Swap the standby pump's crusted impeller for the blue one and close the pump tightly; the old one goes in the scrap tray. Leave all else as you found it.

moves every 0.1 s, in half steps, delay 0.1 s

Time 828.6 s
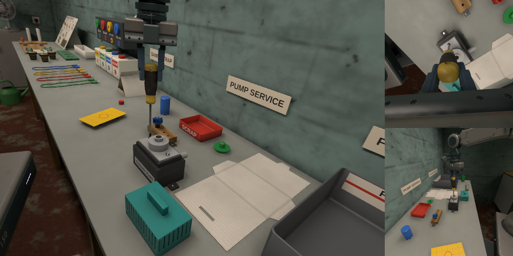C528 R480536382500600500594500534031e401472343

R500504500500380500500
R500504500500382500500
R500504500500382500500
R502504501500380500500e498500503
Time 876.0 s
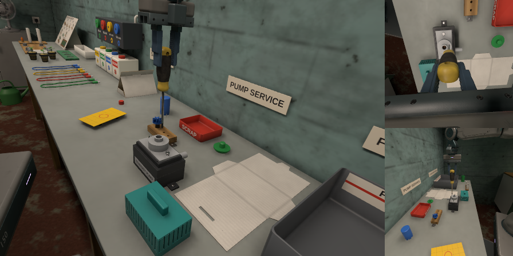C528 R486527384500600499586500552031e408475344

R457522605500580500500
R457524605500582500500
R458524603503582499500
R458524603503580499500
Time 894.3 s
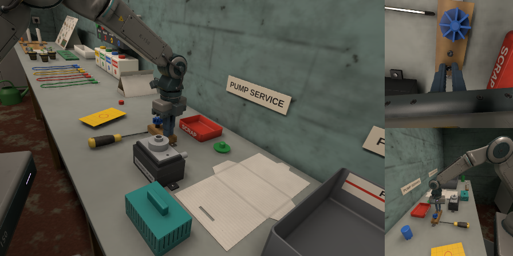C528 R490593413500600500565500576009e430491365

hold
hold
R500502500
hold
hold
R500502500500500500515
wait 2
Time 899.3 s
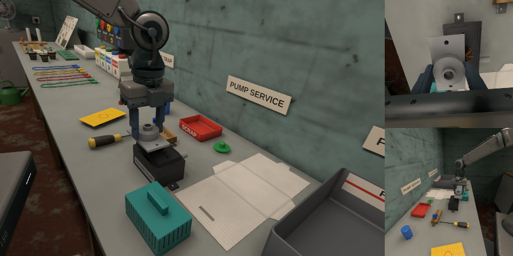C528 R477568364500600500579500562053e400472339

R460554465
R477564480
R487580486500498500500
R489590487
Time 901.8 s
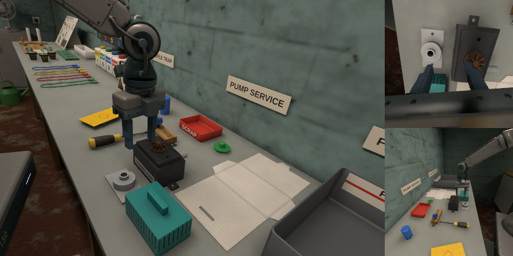C528 R481570367500600500560500580055e408474342

R535498532500480500500
hold
hold
R501500498501500498500
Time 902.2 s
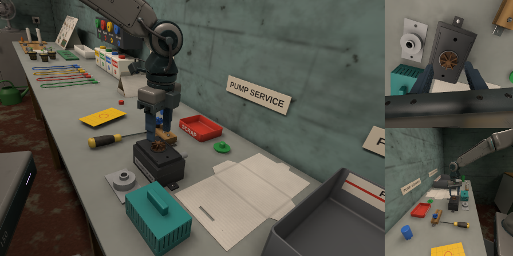C528 R487570373500600499549501587055e412476344

hold
R500500500
R498502499
R500518500
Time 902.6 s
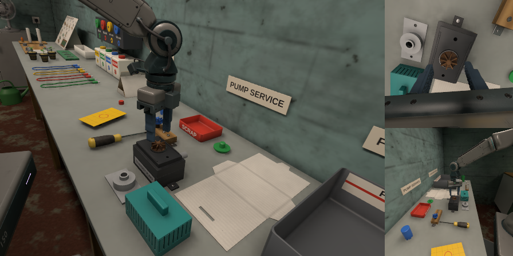C528 R487570373500600500549500587055e412476343

R501532498
R501538498
R500532500
R500522500
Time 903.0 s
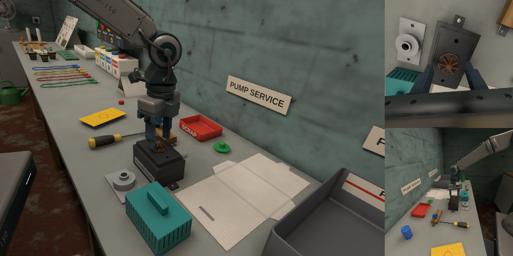C528 R487577373500600500549500587055e415477344

R500510500
hold
hold
R500500500500500500474
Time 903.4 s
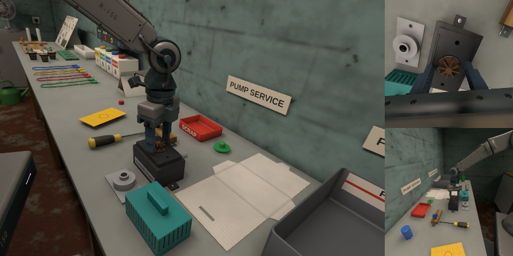C528 R487578373500600500549500587055e415477344

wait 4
R500500500500500500494
hold
hold
R500470500
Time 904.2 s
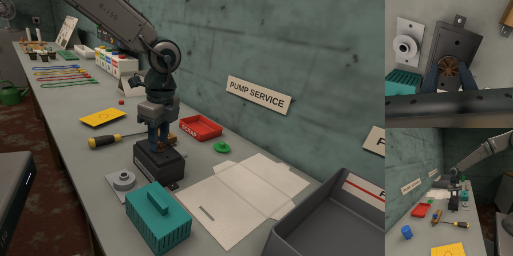C528 R487578373500600500549500587034e416477344

R500438500
R499416502
R503414506
R509436517
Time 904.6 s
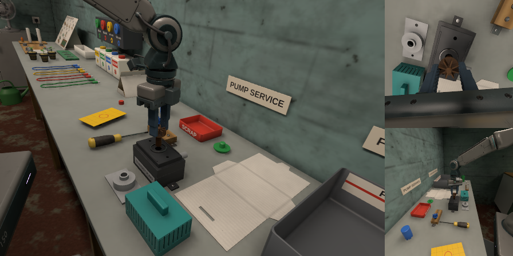C528 R487563373500600500549500587034e410475343

R516464532
R529496558e533518531
R538514578
R543526590
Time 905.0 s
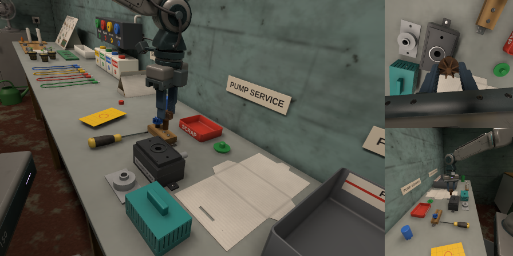C528 R493560385500600500549501587034e416478348

R544528591
R543530592
R545532593
R546532592
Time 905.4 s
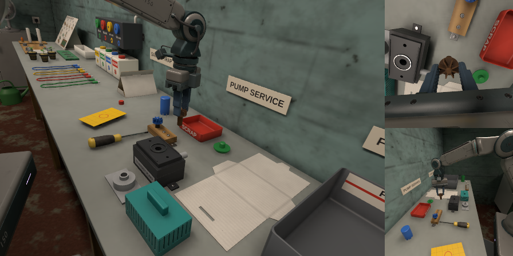C528 R502566404500600499549501587034e429488359

R544530591
R543530592
R542530591
R539528580
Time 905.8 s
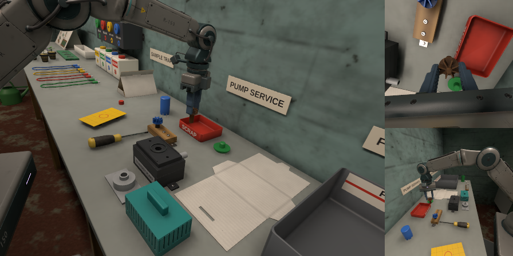C528 R511573424500600499549501587034e441504372

R532520565
R520510537
hold
R500498500
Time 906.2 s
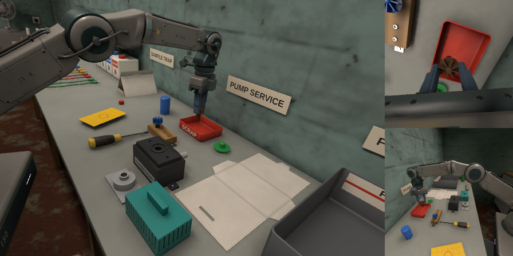C528 R516576433500600500549500587034e446515379

hold
R500504500
R500528500
R501554498
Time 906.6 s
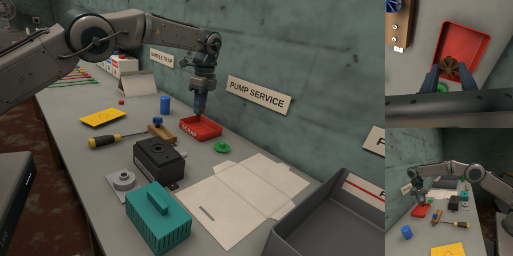C528 R515578433500600500549500587034e446515379

R501560498
R500548500
R500526500
hold
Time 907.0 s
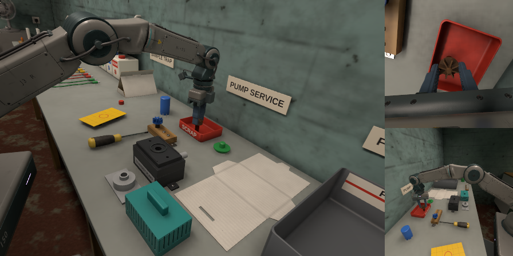C528 R516587433500600500549500587034e447517380

hold
R500504500500500500521
hold
hold
hold
